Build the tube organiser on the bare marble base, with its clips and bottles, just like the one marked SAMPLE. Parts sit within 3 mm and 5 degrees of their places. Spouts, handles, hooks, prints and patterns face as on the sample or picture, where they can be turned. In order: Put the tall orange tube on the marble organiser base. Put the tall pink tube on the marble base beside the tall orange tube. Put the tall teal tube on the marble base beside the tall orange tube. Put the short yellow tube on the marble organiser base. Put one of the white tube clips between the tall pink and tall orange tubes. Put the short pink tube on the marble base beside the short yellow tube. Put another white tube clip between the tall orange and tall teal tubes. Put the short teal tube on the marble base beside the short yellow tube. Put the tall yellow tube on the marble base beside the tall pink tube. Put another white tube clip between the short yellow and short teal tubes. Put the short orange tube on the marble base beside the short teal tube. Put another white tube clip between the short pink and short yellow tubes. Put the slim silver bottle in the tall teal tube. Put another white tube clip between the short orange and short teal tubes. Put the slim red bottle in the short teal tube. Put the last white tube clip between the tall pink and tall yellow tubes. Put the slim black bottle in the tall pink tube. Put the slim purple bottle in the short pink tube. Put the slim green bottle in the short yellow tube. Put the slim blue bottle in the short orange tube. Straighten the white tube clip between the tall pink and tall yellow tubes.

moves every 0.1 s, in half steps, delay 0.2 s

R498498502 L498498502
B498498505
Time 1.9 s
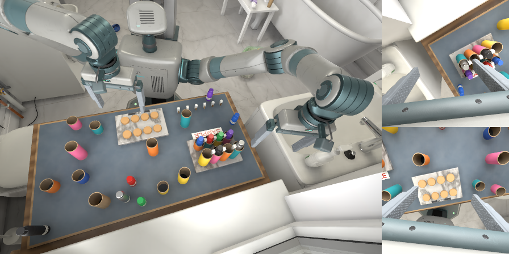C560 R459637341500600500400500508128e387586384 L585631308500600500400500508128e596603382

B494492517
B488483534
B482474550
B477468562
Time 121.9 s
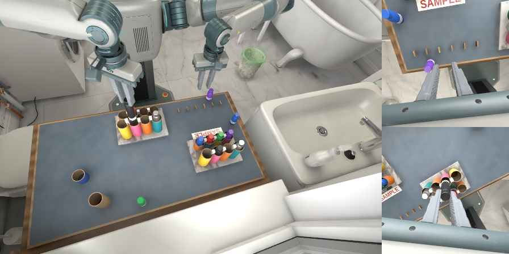C560 R465630343500600500408500538021e380559352 L540662393499600500404499473030e603589450

L537536527
L518522513
L506510506
hold
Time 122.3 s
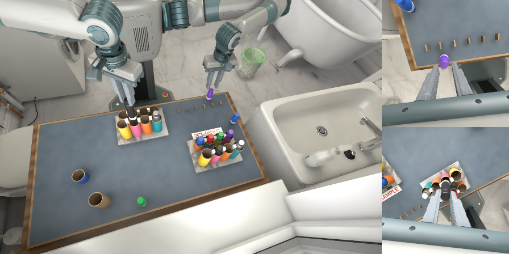C560 R465630343500600500408500538021e380559352 L548668398499600500404499474030e607597459

hold
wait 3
R494498500 L496498500
R492500498 L494498500
hold
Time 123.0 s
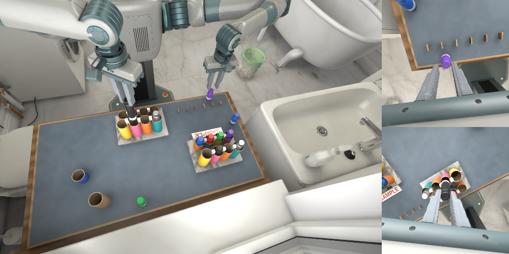C560 R465630343500600500408500538021e380559352 L549669398500600500404500473030e607597459

hold
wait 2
R498498504
R500500506
R500504506
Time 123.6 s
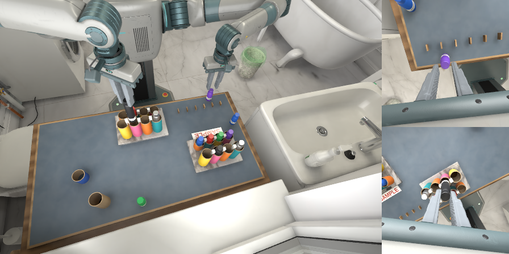C560 R464630343500600500408500538021e379559352 L548669398500600500404500473030e607597459

R500512506 L498498500
R498524504 L498506498
R498538504e504512490 L498514496
R496554502e505518484 L498526498
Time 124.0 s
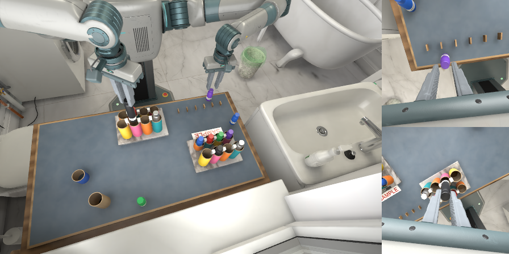C560 R465632344500600500408500538021e380560352 L548669398500600500404500473030e607597459

R496570502e507524480 L498534498
R498580502e507530474 L498532500
R498584502e509534474 L498524500
R498578502e511532476
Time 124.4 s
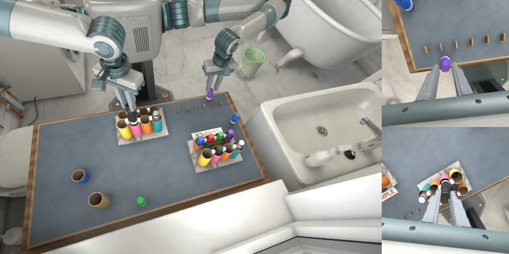C560 R464642344500600500408500538021e380563349 L548674397500600501404500473030e607599457

R498568502e511530478 L498504502498500500482
R498554502e509524482
R498540502e509520484
R498528502e506514490 L498496502500500500500
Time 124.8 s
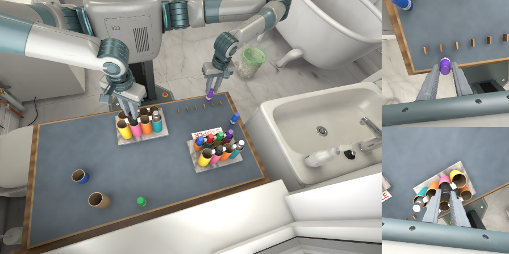C560 R465654344500600500408500538021e382567346 L548676397500600500404500473030e608600457

R496516502 L498494502
R496508502 L496484500
R496504502500498500513 L492470498
L474452491
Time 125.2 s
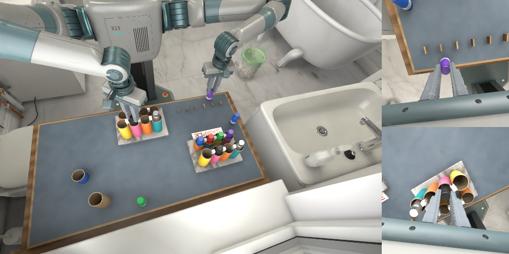C560 R464658344500600500408500538021e382568345 L548675398500600500404500473021e608600458

L451438480e474442453
R498500500 L421432467e457422420
R498496500 L396430454e442410398
R498486500 L380438448e428412383
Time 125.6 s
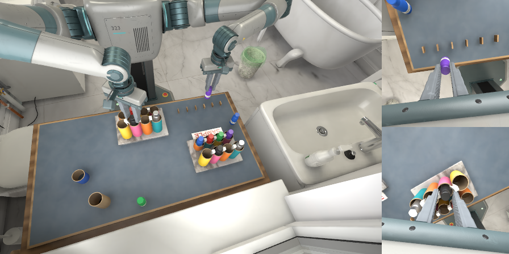C560 R464658344500600500407500538034e382568345 L542667395500600500404500473021e604592452

R498474500 L372442445e418416383
R498460498 L368448445
R500454492 L366454445
R503458476500498500500 L364460443
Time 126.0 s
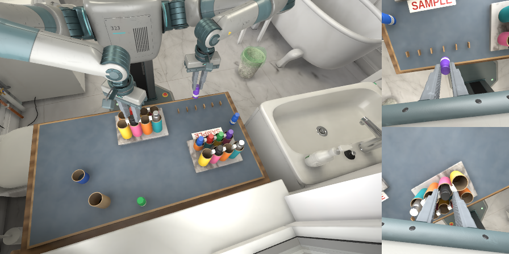C560 R464655343500600500407500538034e382567345 L523657386500600500404501473021e592578433

R508468456500496500496 L364464441e392448392
R511480430500494500500 L364470441e386454398
R515488406 L366476443e383462406
R518498385500494500500 L376490447e391476414
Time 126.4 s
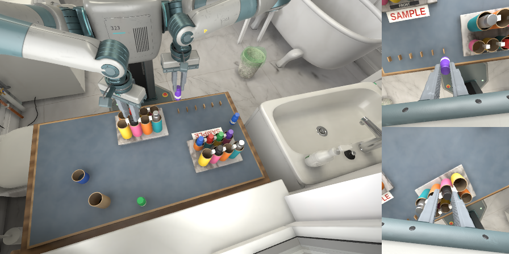C560 R466650338500600500407500536030e382567345 L502651376500600501404501473021e575568415

R523506373 L394502456
R523512367498494500500e551548470 L423516469
R525518365e557550470 L455524482
R525522365498494500500e565554472 L478520493
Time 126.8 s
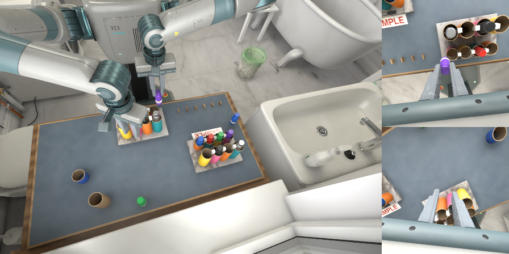C560 R469650318500600501406499533030e388574341 L484651368500600501404501473021e558565403

R525526365e573560473
R525532365498494500500e581566475
R523538367
R522544377496494500500
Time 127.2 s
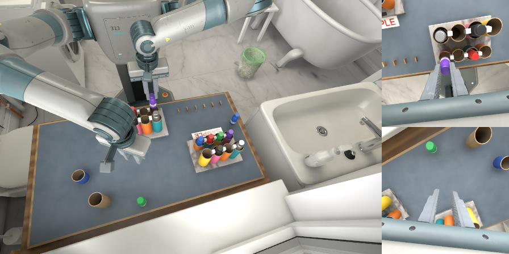C560 R473654296500600502405499531030e399583337 L481654367500600500404500473021e556566400

R520548389
R515548410496494500500
R510546434
R507542460496496500500 L500498502
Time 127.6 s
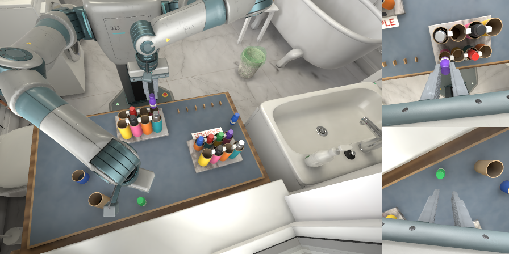C560 R476661277500600502404499528030e413595334 L481654367500600500404500473021e556566400

R503538480
R500526494498498500500
hold
hold
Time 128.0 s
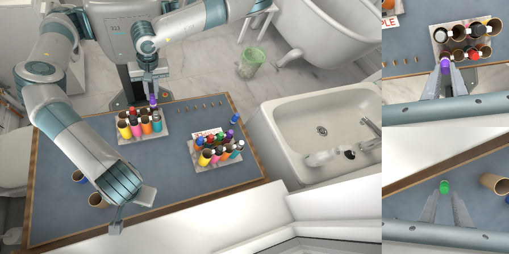C560 R477668272500600500404500526030e418601333 L481654367500600500404500473021e556566400

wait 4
R500498504 L500498502
hold
hold
R502504502 L500500500
R502514500 L500502498
R502526500 L500506498
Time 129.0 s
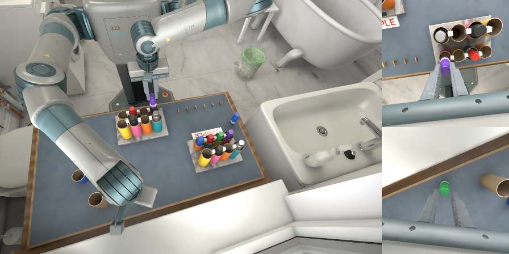C560 R477669272500600500403500526030e418601333 L481654367500600500404500473021e556566400

R502534502 L500514498
R500532502 L500526500
R500524502 L498540502
L498554502
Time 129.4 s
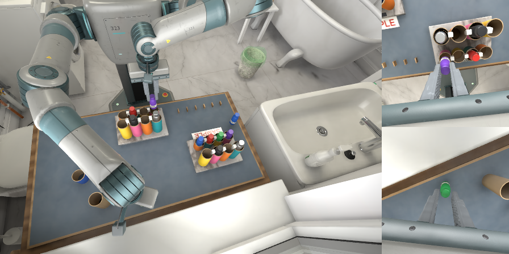C560 R478673271500600501403500526030e418604333 L481655366500600500404500473021e556567399

R498504504500500500482 L498562502
R498500504 L500560502
L500550502e497524480
L500534502e497516486
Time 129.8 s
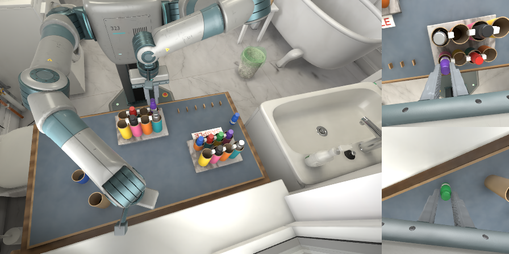C560 R478676271500600501403500526021e418605332 L481664366500600500404500474021e556571396

R498496504 L500520502
R498484504
R500468502500498500500 L500502502500500500513
R500438502498496500500
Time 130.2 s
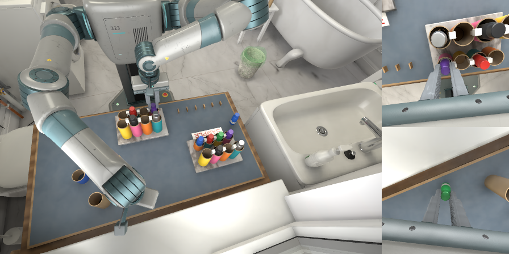C560 R478676271500600501403500526021e418604332 L481670366500600500404500473021e556573394

R500414502498494500500
R500392504500494500500
R498384508500492500500 L498496502
R497394524500492500500 L500486502
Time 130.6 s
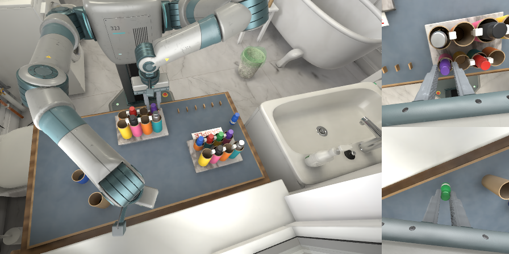C560 R478666271500600500403500524021e420599334 L481670366500600500404500473034e556573394

R494410546500492500500 L500474502
R493426578500494500500e442430512 L504462502
R490436604500494500500e419422513 L508456502
R487444628500494500500e411422517 L526458501
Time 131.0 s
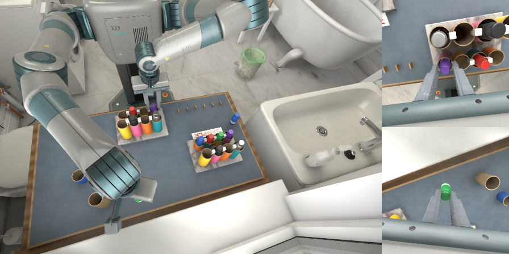C560 R478650275500600500402500520021e417590336 L481668366500600500404500473034e556572395

R487450640502492500500e413430521 L546466500500500500496
R487456646502492500500e421440521 L574476499
R489462648504492500500e431444526 L598482498
R489466652504492500500 L620488498
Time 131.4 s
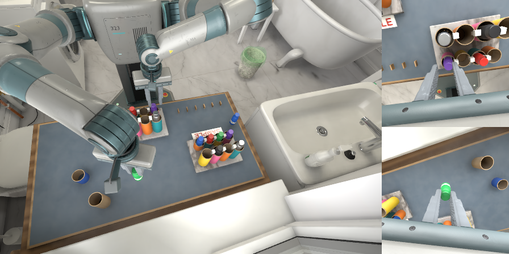C560 R476641294500600499401500516021e402577340 L486662366500600500404500473030e562571400

R489470652 L632492499
R488476654502494500500 L640498499e593534575
R487480652502494500500 L640500499
R487488652502492500500e469460529 L642504497
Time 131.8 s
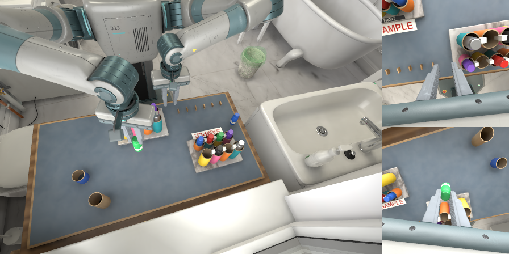C560 R474636318500600499401500512021e392568344 L505660366499600500404499474030e577575412

R487494652502492500500e477462529 L640506497
R487506650502492500500e485466527 L640510497
R487518646502492500500e493472522 L640512499
R489536626502492500500e502484512 L640512499
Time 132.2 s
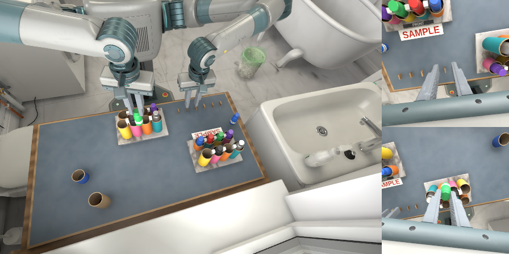C560 R472634342500600499400500508021e387561350 L527661365499600500404499474030e590582425

R490552600504492500500e508498502 L640514499
R494572564504494500500e514516489 L640516497
R497584534504494500500e517528477 L636520497
R497578514502494500500 L626520497
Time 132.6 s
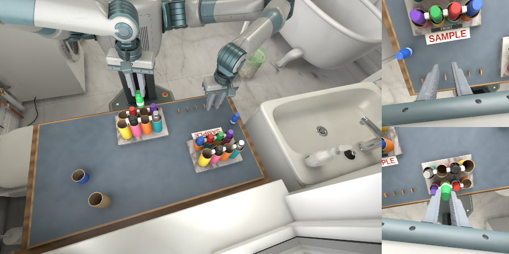C560 R471640361500600499400500503021e388559352 L550663365499600500404499474030e599589436

R498562506 L608520498
R498538504 L582518499
L556516500
L530512501
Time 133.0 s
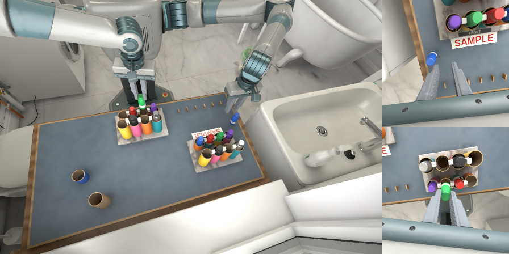C560 R471652364499600500400499500021e390563348 L571667364499600500404499474030e603595443

hold
hold
hold
hold
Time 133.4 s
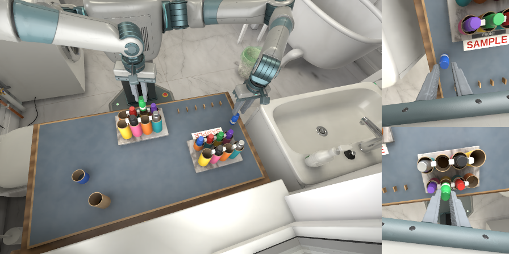C560 R471654364500600500400500500021e390563348 L576669364499600500404499474030e604597444

hold
hold
R496498500 L496496500
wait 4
R498500502 L500504500
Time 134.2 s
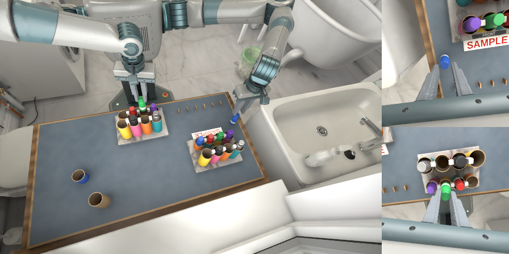C560 R471654363500600500400500500021e390563348 L576669364500600500404500474030e604597444

R498502504 L500512500
R498506506 L500524500e500506494
R498514506 L500532500e500508492
R498526504 L498532500
R496540502 L498524500
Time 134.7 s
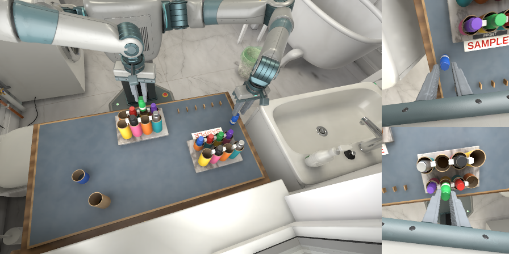C560 R471654364500600500400500500021e391564348 L576671364500600500404500473030e604598444

R498556502
R498564502e517528481 L498504502500500500482
R498562502e519526483
R498550502
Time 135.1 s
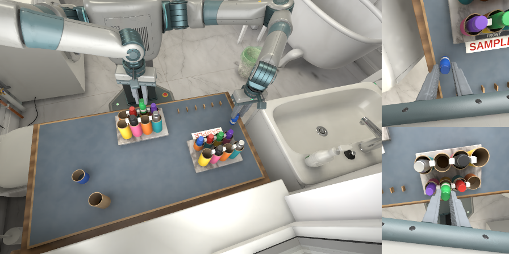C560 R471661364499600500400499500021e393567345 L576675363500600500404500474030e605599443

R498534502
R498520502 L498494502
L498484502
R496502502500498498513 L498466500
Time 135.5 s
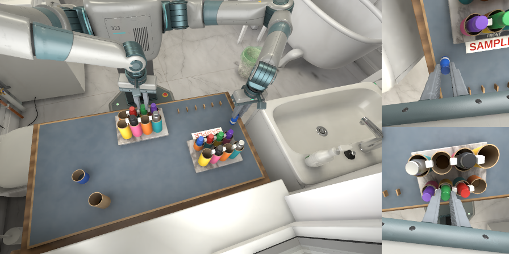C560 R471669364500600500400500500021e395570343 L576676363499600500404499474021e605599443

L498442500
L494424502
R498502502500500500500 L476418505e486462497
R498498502 L450424510
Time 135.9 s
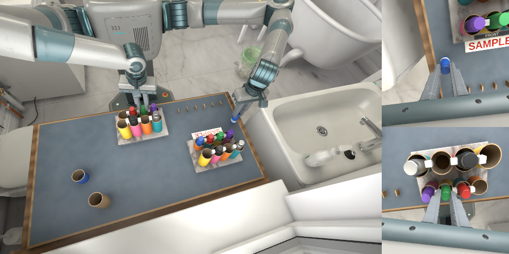C560 R470670364500600500400500500021e394570343 L577670363499600500404500474021e604597444

R498486502 L417434515500500498500
R496468500 L389442520
R490444496 L369448521e469450467
R480426487 L357454523e463446459
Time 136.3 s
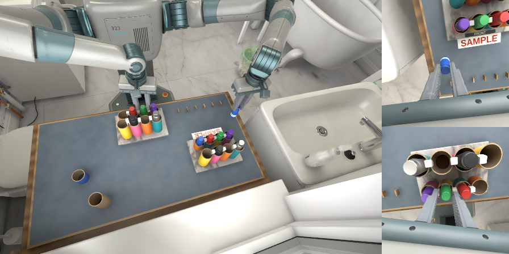C560 R471669364500600500400500500034e394570344 L569659365500600500404500473021e601590443

R459418469 L353458521e458444452
R436422446 L351462521e450444444
R413438427 L349464517e442444438
R395454414500500500530 L347468513e434442434
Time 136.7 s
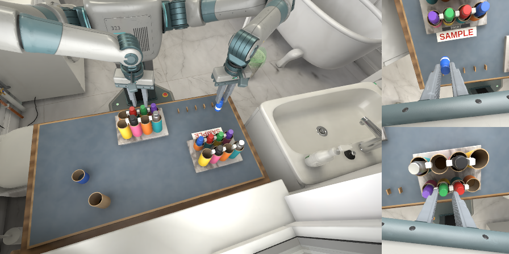C560 R467658361500600500400500500034e385566346 L546651368501600500404501473021e595580435

R387470406 L348470509e424442429
R383480404 L348472505e417444425
R381488404 L350474499e409446423
R381494404 L350478495e401450420
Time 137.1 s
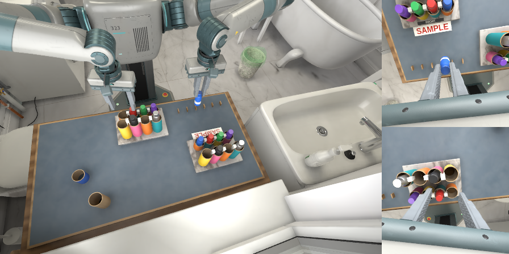C560 R451651347501600501400501500064e364570347 L522646370501600500404501473021e583570425

R383500404 L348480491e395454422
R385504404 L348484487e387460422
R393506410 L349486483e383468424
R405506421 L351490479e379474426
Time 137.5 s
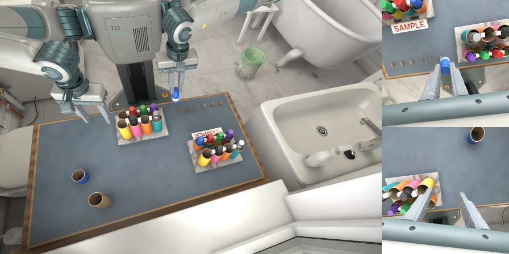C560 R432650331501600501400501500064e347578350 L498643368501600501404501473021e566562412

R426506439 L353496475e374482429
R447504458 L355502473e372490431
R473502477 L359512471e372500435
L365522471e378510438
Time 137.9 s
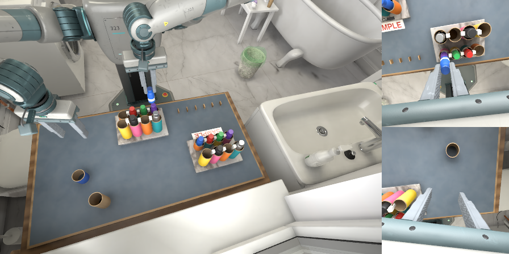C560 R417651319501600501400501500064e338583352 L474642364501600501404501473021e545558401

R498498498 L387538476e398520444
L415550483e422526453
L450552490e453526466
L478548495e477522475
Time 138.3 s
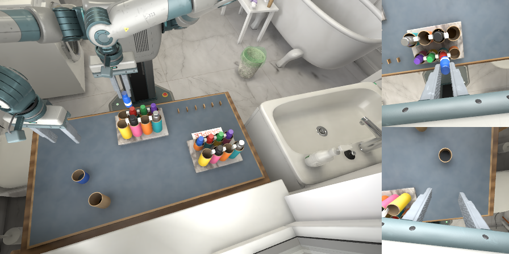C560 R415652316500600500400500500064e338584352 L453646359501600501404501473021e527560391

L494530500
hold
hold
hold
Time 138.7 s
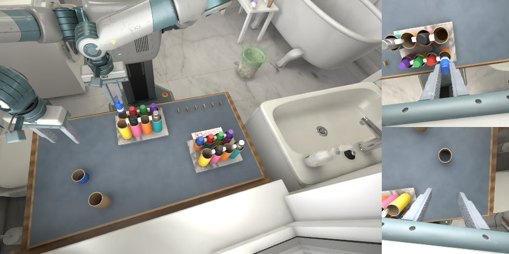C560 R415652316500600500400500500064e338584352 L448653358500600501404500473021e524562389

hold
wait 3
R504498504 L506500504
hold
hold
